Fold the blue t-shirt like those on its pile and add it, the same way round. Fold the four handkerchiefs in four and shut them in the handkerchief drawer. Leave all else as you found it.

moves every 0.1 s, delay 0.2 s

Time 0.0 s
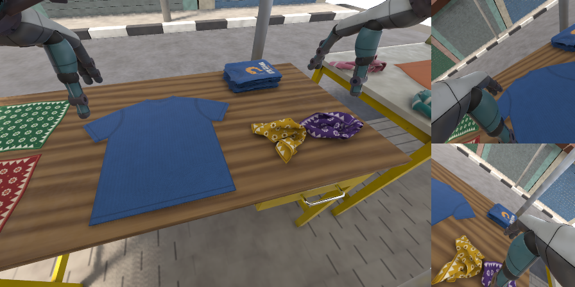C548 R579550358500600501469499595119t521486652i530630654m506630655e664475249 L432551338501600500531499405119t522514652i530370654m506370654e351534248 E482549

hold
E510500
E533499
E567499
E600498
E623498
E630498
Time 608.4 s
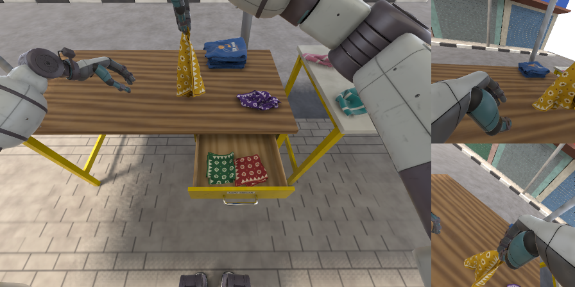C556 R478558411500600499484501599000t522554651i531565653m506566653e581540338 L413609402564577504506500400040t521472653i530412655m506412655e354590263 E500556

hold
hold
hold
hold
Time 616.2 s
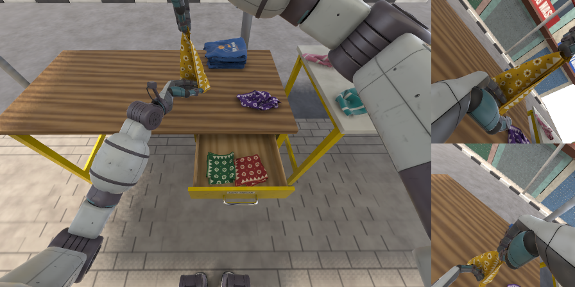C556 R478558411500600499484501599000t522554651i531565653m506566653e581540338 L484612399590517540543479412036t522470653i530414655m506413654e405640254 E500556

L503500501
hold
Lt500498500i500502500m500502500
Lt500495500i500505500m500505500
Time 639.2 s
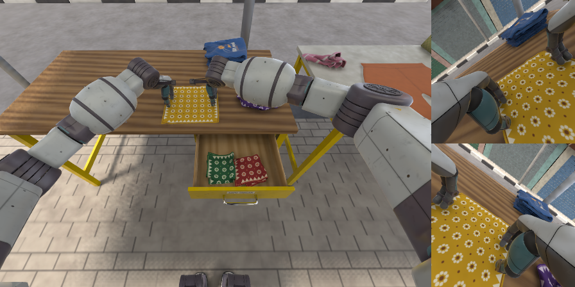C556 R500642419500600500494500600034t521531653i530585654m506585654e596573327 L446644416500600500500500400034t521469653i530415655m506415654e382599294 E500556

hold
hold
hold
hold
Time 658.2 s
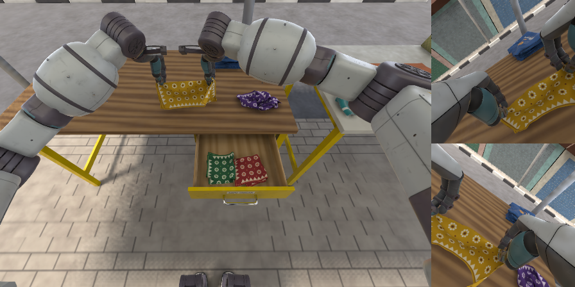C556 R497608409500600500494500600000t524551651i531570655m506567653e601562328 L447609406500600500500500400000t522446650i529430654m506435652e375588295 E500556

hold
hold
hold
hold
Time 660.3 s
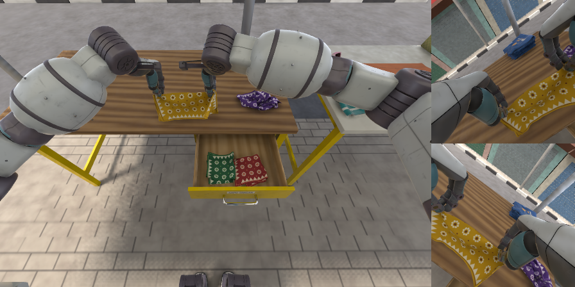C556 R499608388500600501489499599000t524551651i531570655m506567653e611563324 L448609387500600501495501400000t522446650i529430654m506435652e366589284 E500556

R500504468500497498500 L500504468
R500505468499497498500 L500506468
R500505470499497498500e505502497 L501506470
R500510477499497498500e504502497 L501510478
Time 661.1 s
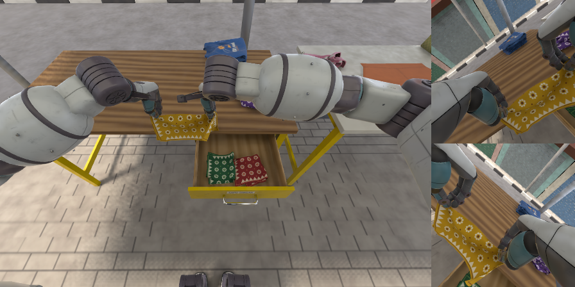C555 R499614365504600501481500598000t524551651i531570655m506567653e616566320 L448615364500600501495501400000t522446650i529430654m506435652e357590270 E500556

R500515493 L500516493e496500492
R500513502498499500500 L500513502498500500500
R500511513496499500500 L500510514496500500500
R500510520495500500500e496498504 L500510520495500499500
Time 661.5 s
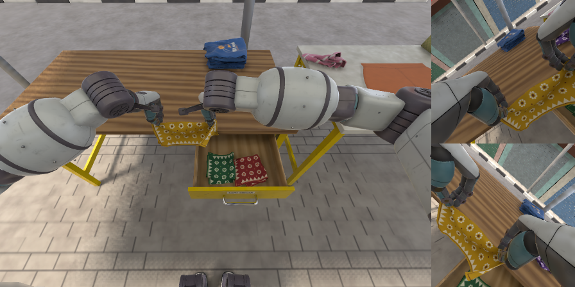C556 R499621361505600501479500598000t524551651i531570655m506567653e616570318 L448622361500600500495500400000t522446650i529430654m506435652e356591265 E500556

R500510521495500500500e495498504 L499511521495500500500
R500509521496500500500e495499504 L500509520495500500500
R500508520496500500500e494500503 L500507520496500500500
R500509522495500500500e492501504 L500509522495500500500
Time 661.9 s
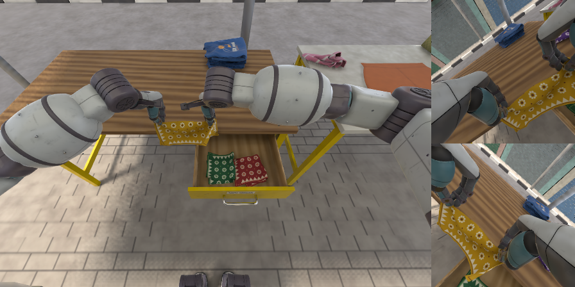C556 R499625367506600494478507597000t524551651i531570655m506567653e615570319 L448626367501600494495494400000t522446650i529430654m506435652e359593270 E500556

R499509525494500501500e490500505 L499508526495500500500
R499511527494500501500e489500506 L500511527494500500500
R500510528494500500500 L499510528494500500500
R500509527494500500500 L500509527494500500500
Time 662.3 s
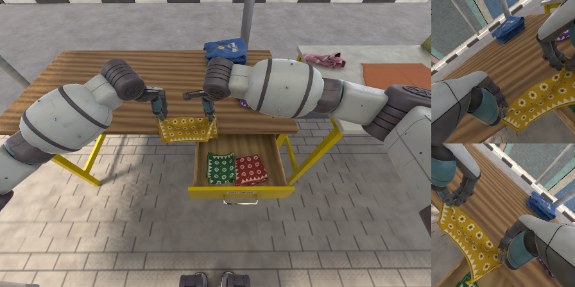C555 R499629377506599487478514596000t524551651i531570655m506567653e611570322 L448630376501599486495486401000t522446650i529430654m506435652e365594278 E500556

R500509527494500500500 L500509527494500500500
R500510527495501500500 L500509527495500500500
R500509528496502500500 L499508528496500500500
R499508528496502500500e482498508 L499508529496500500500
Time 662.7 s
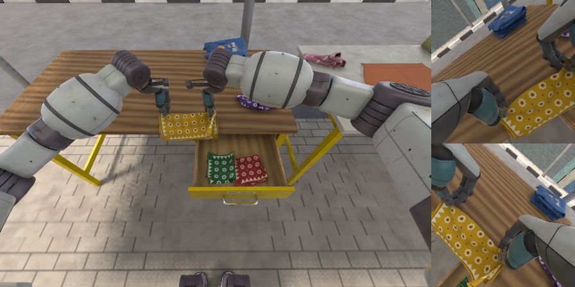C556 R499633388506597477478524595000t524551651i531570655m506567653e605570324 L448634387501597476494476403000t522446650i529430654m506435652e373595287 E500556

R499508528496501500500e480497509 L499508529496500500500
R499508529496501499500e479498508 L500508529496500500500
R500508527496502499500e479500507 L500508526496500500500
R500504517 L500504517
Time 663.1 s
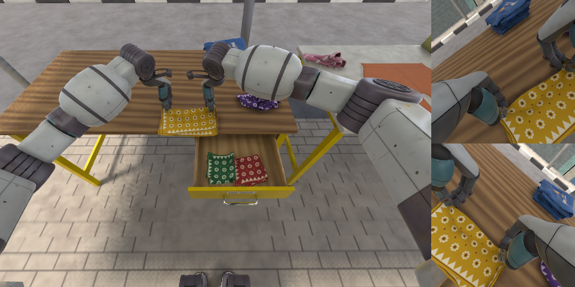C556 R498636399506595470480531593000t524551651i531570655m506567653e597570328 L447637399501595469494470405000t522446650i529430654m506435652e381595296 E500556

R500501506
hold
L500499498
hold
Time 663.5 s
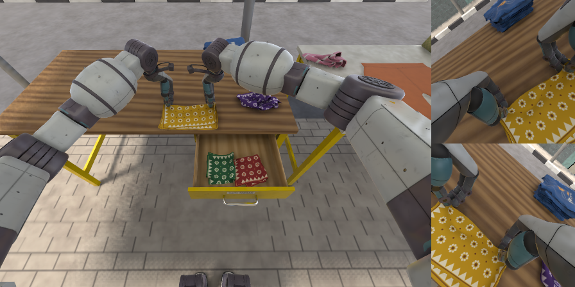C556 R498638406506594466482535592000t524551651i531570655m506567653e590570329 L447640406501594465494465406000t522446650i529430654m506435652e387594301 E500556

hold
R500502501 L500502502
R500502502 L500502502
hold
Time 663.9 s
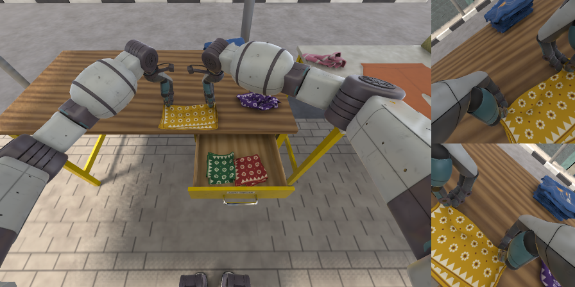C556 R498638406506594467482534592000t524551651i531570655m506567653e591570330 L447639406501594466494466406000t522446650i529430654m506435652e386594301 E500556

hold
hold
R501502508499502502500 L499503508499500500500
R501505516498505503500 L499506517498500501500
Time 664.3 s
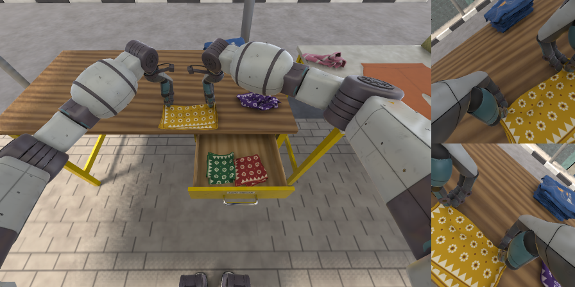C556 R498639407506594467482534592000t524551651i531570655m506567653e590570330 L447640406501594466494466406000t522446650i529430654m506435652e387594302 E500556

R501507521497507504500 L500508522497500501500
R501508521497506504500 L501508521
R501506518498506503500 L500506517
R500504513500506501500 L500504513500500500500
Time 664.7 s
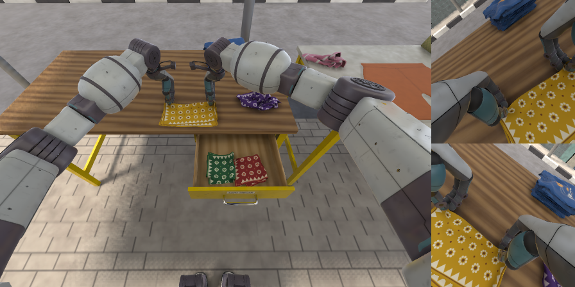C556 R498641413499593463487536592000t524551651i531570655m506567653e587571330 L447642413500593463495463407000t522446650i529430654m506435652e392593306 E500556

R500503511501505500500 L500503512
R501504510501505500500 L500505510
R500503507 L500504507
hold
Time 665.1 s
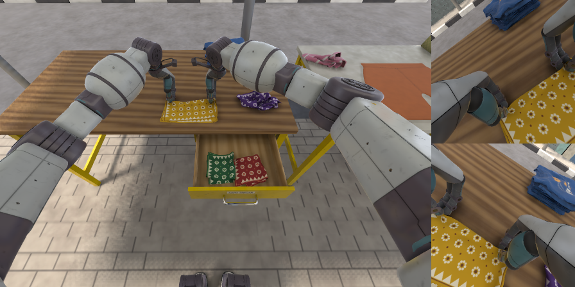C555 R498642419495592462493537593000t524551651i531570655m506567653e582572332 L447644419501593462494462408000t522446650i529430654m506435652e397592311 E500556

hold
R500500499
hold
hold
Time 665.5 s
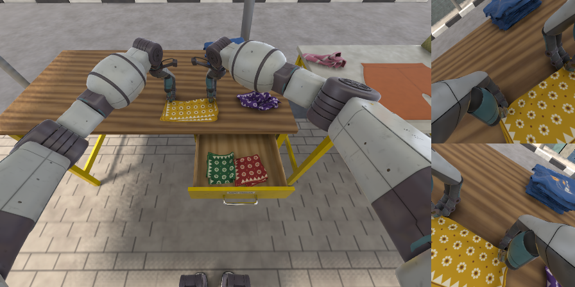C556 R498643420494593463495537593000t524551651i531570655m506567653e581573332 L447645420500593462495463407000t522446650i529430654m506435652e398591311 E500556

R500500500
L500499500
R500499499
hold
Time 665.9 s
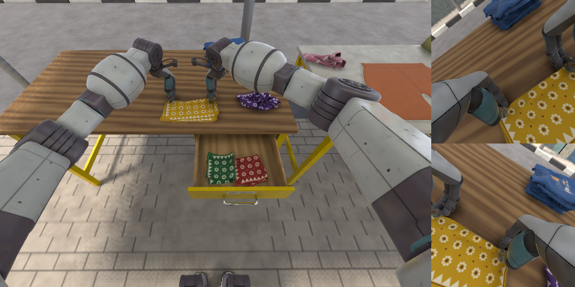C556 R498643420494593463495537593000t524551651i531570655m506567653e581573331 L447645420500593463495463407000t522446650i529430654m506435652e398591311 E500556

hold
hold
R500500503499500500500t501519493i498484494m500496498 L501500502t502484494i500514495m500503499
R500500505t499509497i499491497m500499500 L501500503t501494498i500508497m500499500
R500499506t498494501i499502499m500507501 L500499505t500508502i501497500m500492502
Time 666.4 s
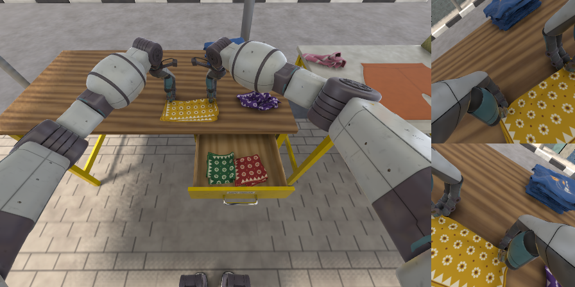C556 R498643420494593463495537593000t524551651i531570655m506567653e581573331 L447645420500593463495463407000t522446650i529430654m506435652e398591311 E500556

R501499505t498494502i500501500m500505502e498495502 L500499505t499509503i501498501m500494502
R501498504t498489502i500505500m500508501 L500498505t499514503i501494501m500491502
R502498504t499494501i500503501m500503501 L500498504t500507502i500497501m500497501
R502498505t500494500i500505500m500504500 L500498504t500506500i500496500m500495500
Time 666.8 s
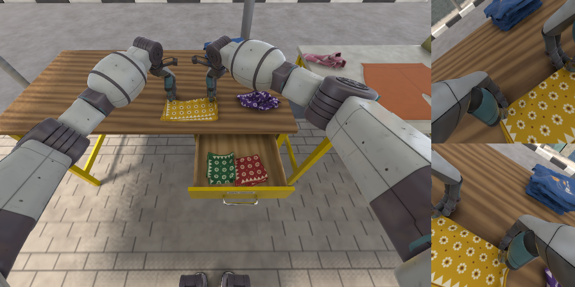C556 R498642422494592462495538592003t522548652i530570654m506571654e579572332 L447644421501593463495463407002t522451652i530429654m506429654e400591312 E500556

R501497505t500494500i500507500m500506500 L500499504t500506500i500494500m500494500
R500497504t500491500i500509500m500508500 L499498504t500508500i500491500m500492500
R500496504m500507500 L499496504m500494500
R501493505 L500492504e500492504
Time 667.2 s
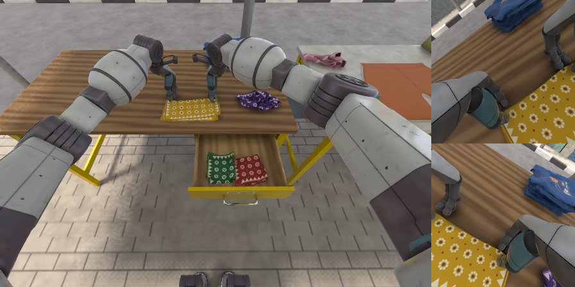C556 R499641424494592462495538592017t521539653i530576655m506577655e578571333 L447643423500593463494463407017t521461654i530424655m506423655e401590314 E500556

R501489505 L501488505
R501485505 L500484506
R501484504 L500484504
R502482505 L500483504
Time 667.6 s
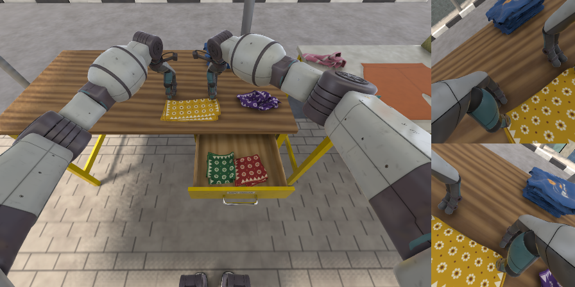C556 R499639426494592462495538593030t521533653i530583655m506583655e577569333 L447641425500593463495463407030t521467654i530417655m506417655e401587315 E500556

R501483505 L500483504
R501489503 L500489503
hold
hold
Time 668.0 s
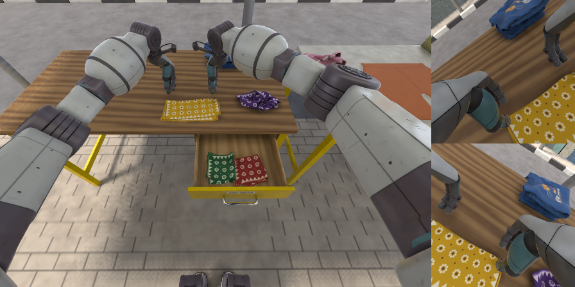C556 R500632428494592462495538593030t521533653i530583655m506583655e577566334 L447634427500593463495463407030t521467654i530417655m506417655e402584317 E500556

hold
R500499495502494501500i500501500 L501499498502505499500i500501500
R501497490504488501500t501498500i500502500m500502500 L502498496504510499500t500502500i500498500m500498500
R502497486505485501500i500502500 L502497495505513499500
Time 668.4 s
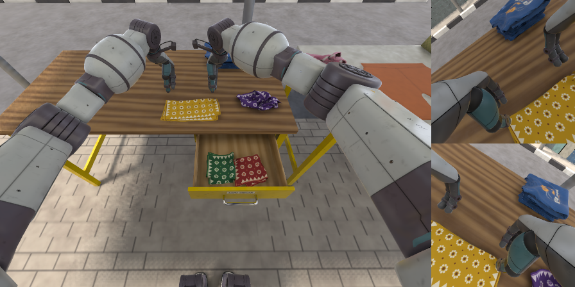C556 R500631428494592462495538593030t521533653i530583655m506583655e577565334 L447633427500593463495463407030t521467654i530417655m506417655e402583318 E500556

R501496487505485501500e521500495 L502497495505513499500
R501498487505485501500 L502498496504513498500
R501498488505485501500 L502498496504513498500
R502498488504486501500 L502497496504513498500
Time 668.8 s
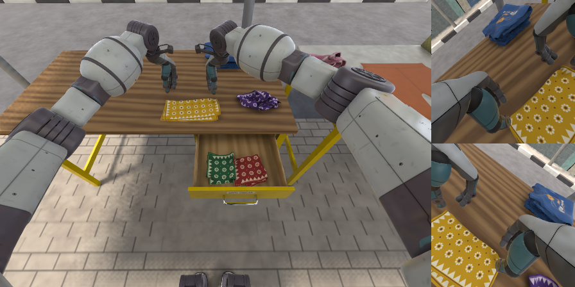C556 R500630424500595468477531592034t522531653i530585655m506585655e585566333 L448632426496595469479469407033t521468654i530415655m506415655e398585315 E500556

R502497488504486501500 L501498496504513498500
R502498487505485501500 L502498496505513498500
R501499486505485501500 L502498495505513499500
R502498487504485501500 L502498495504513499500
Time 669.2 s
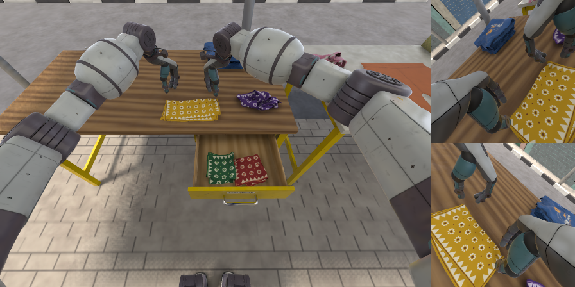C556 R501629419505597476457524587034t522531653i530585655m506585655e592567330 L449631424493597476461475411033t521469654i530415655m506415655e395586312 E500556

R502497488504485501500e515499495 L501498496504513498500
R502497488504485501500e515498494 L501498496504512498500
R501498487504485501500t500499500i500501500m500501500 L502498496504513498500i500501500
R497499487503485502500 L505498496503514498500t500502500i500499500m500498500
